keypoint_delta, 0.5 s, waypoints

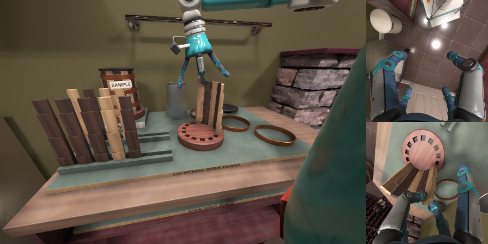R 64 54 433, 22 97 3, 3 -4 100, 1, tips 0 -8 122, 78 0 121, 0 7 122, -81 0 120. L -420 -26 -187, 0 100 1, 96 0 -28, 102, tips 0 58 123, 58 0 123, 0 -58 123, -58 0 123. Base. Head -46 26. Camera 255, 0 43 90, 100 0 0

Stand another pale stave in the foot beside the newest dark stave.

R502523500501500504501501495t500520486i500500500m500470475r496500497 L500500501504500499495500501t500500500i500500501m500500501r500500501 B500500500
